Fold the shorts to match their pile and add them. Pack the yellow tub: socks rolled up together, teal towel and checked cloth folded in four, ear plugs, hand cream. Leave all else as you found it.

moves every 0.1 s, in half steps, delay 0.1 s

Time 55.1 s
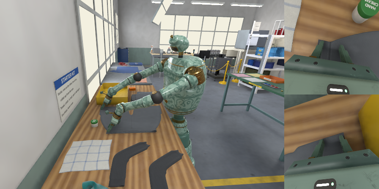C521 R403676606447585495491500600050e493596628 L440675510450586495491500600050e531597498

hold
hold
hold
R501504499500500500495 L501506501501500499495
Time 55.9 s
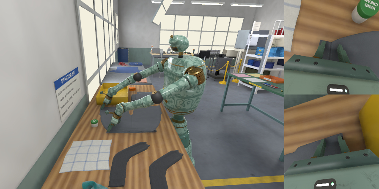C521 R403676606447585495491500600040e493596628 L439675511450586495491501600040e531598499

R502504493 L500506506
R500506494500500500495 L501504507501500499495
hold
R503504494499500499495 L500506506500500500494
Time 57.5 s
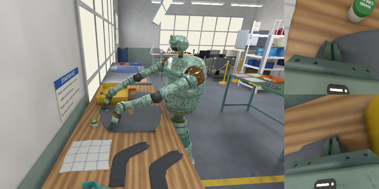C521 R403676603447585496492500600007e493596625 L439675514450587495491500600007e531598501

R502504496
R503506497
hold
hold
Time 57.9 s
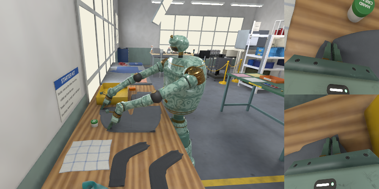C521 R403676602447584496491500600007e493596625 L439675515450587495491500600007e530598502

hold
R507488499 L504496502
R513470499500498497500 L507486502
R513460502499498499495 L508478500500500500495
R515456502 L511476501
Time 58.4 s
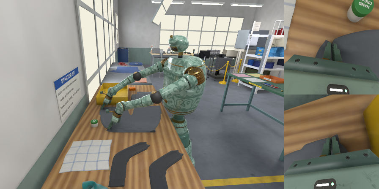C521 R404673602447585495491500600006e492593632 L439674515450587495491500600007e531597499

R518456502 L511476501501502499500
R518458502500500497500 L508476500
R518458502 L508478500501500499500
R521454502500500497500 L511478501
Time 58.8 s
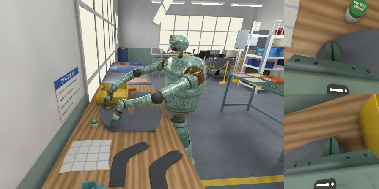C521 R407664602448585495491500600004e491587642 L441669515450587496492500600004e532595492

R524454502e498466534 L511478501
R524452502500500497500 L511478501500500497500
R524452502 L511478501
R525454504502500496500 L511478501
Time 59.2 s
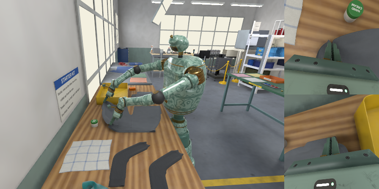C521 R412654603449586495491500600004e491580650 L443664515451587496491499600004e532593488

R528452504 L514478501500500497500
R530452503500500497500 L514476501
R532454503499498496500 L513476502
R532456503 L514478501499500499500
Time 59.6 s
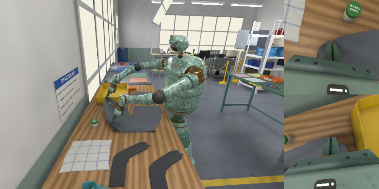C521 R418644603451587495491500600004e492575657 L446659515453588497491499600004e533591483

R534456504502500496500 L517478501500500497500
R535458503 L517478501500500497500
R538460503500500497500 L517478501500500497500e501482483
R537460504500500497500 L518478502
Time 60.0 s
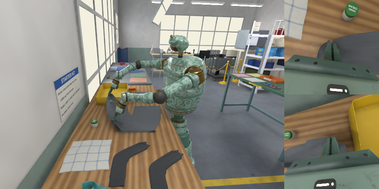C521 R425635604453588495490500600004e494570663 L449654516454589496491500600004e534589480

R537462504502500496500 L520478501500500497500
R538462503e509472519 L520480501
R541464503500500497500 L520480501500500497500
R541466503499500496500 L520482501
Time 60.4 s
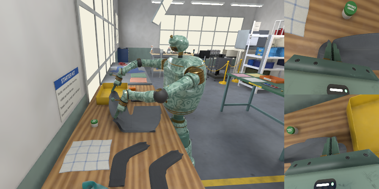C521 R433627605454589496490500600004e496565668 L453649516455589497492499600004e535585476

R541468506 L518482502
R539470505502500496500 L520482501500498497500
R539472505 L520482501
R538472503500500497500 L520484501500500497500
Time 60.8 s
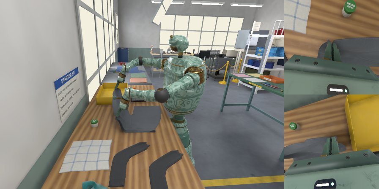C521 R442620606456590495490500600004e499562672 L457645516456590497491499600004e536583473

R539474505500500497500 L520484501
R539476505500500497500 L520484501
R541478503 L518486502500500497500
R538478503500500497500 L518486502
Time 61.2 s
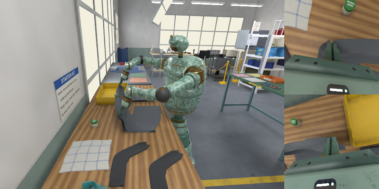C521 R450615607457590495490500600004e501559676 L461642517457590497491499600004e537581470

R522486504 L511490501
R508496500
hold
R500500500
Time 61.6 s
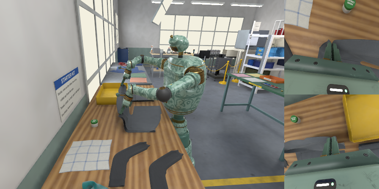C521 R455612607458591495490501600004e503558678 L463640517458591497491499600004e538580468

hold
hold
hold
hold
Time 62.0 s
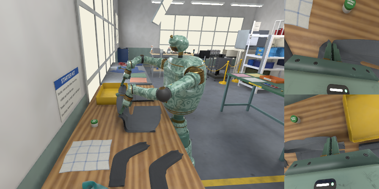C521 R455612607459591495490501600004e503558678 L463640517458591497491499600004e538580468

hold
hold
hold
hold
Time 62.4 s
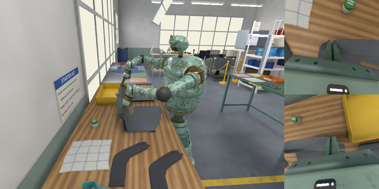C521 R455612607459591495490501600004e503558678 L463640517458591497491499600004e538580469

hold
hold
B493501500
B480504500
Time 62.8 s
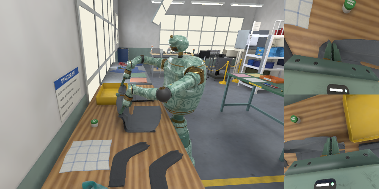C521 R455612607459591495490501600004e503558678 L463640517458591497491499600004e538580469

B466507500
B454510500
B448511500
B446511500
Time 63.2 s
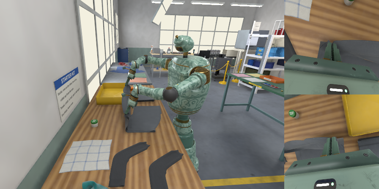C521 R468612608459591495490501600004e516558679 L477640518458591497491499600004e552580470

B449511500
B457509500
B469506500
L497502500 B484503500
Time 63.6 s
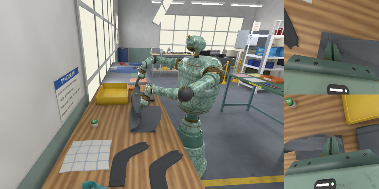C521 R491612610458591495490501600004e538558681 L499640520458591497491499600004e574580472

R493502501501500499500
hold
R499500499
hold
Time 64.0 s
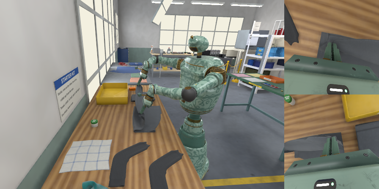C521 R494612611459591496490500600004e542558681 L503641521458591497491499600004e578580472

hold
hold
hold
hold
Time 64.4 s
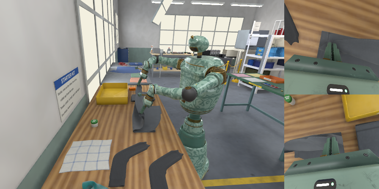C521 R494612611459591496490500600004e542558681 L503640521458591497491499600004e578580472

hold
hold
hold
hold
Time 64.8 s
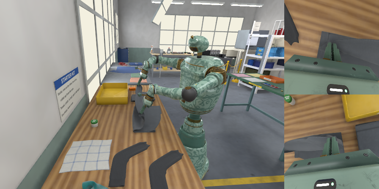C521 R494612611459591496490500600004e542558681 L503640521458591497491499600004e578580472

hold
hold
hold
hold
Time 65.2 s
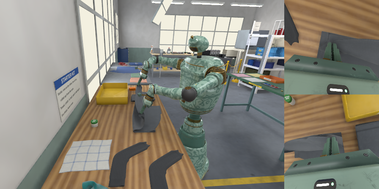C521 R494612611459591496490500600004e542558681 L503640521458591497491499600004e578580472

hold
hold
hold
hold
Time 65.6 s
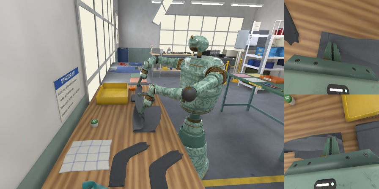C521 R494612611459591496490500600004e542558681 L503640521458591497491499600004e578580472

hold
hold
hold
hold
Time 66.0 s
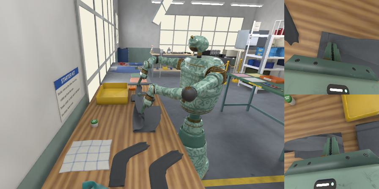C521 R494612611459591496490500600004e542558681 L503640521458591497491499600004e578580472

R497498497 L500498497 B499500499
R493498493500498500500 L497498494 B497501497
R491498490 L493498490500498500500 B495501495
R487498485500498500500 L492498485500496500500 B493501494
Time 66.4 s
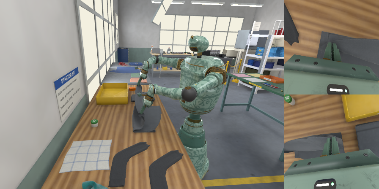C521 R494612611459591496490500600004e542558681 L503640521458591497492499600004e578580472

R480498481500496500500 L491498481500496500500 B491501492
R476498476500496500500 L488498478499496501500 B489502490
R473498473500494503500 L486498475499494501500 B488502488
R472498472500494503500 L486498472500494500500 B487502487
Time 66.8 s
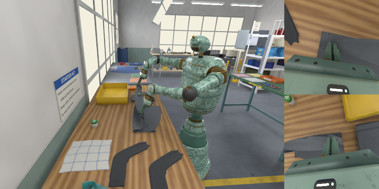C521 R494612610459591496490500600004e545558679 L503640521458591497491499600004e579580474

R467498470500494500500 L484498471500494500500 B485502487
R465496467500494500500 L483498470500494500500 B485503486
R465496467499494501500 L483498467499494501500 B485503485
R465498467499494501500 L482500468499494501500 B484502485
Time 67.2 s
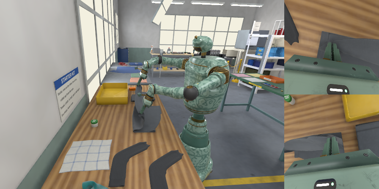C521 R494612610459591496490500600004e551558676 L503640521458591497491499600004e581580477

R466498469500494500500 L481498471500494500500 B484502485
R467498470501494501500 L483496472501494501500 B485503486
R469498469 L484498471 B486503487
R470498470499496501500 L486500472500496500500 B488502488
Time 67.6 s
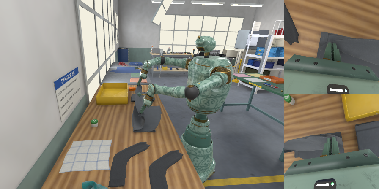C521 R494612611459591496490500600004e557559673 L503640521458591497491499600004e584580480

R474498478499494501500 L487498477500494500500 B489502489
R478498485 L488498484 B490501491
R484498485 L492498485499498501500 B492501493
R488498487500498500500 L495498488 B494501494
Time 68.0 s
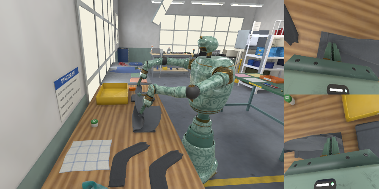C521 R494612611459591496490500600004e562560670 L503640521458591497491499600004e586580482

R492498491 L498500491500498500500 B496501496
R497498497 L499500496
hold
hold
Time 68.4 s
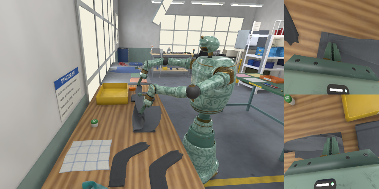C521 R495612611459591496491500600004e564560669 L503640521458591497491499600004e586580483

hold
R517508501500500506500 L506502500498500504500
R528516501500500508500 L510508499500500508500
R535520503498500510500 L511510501499500511500
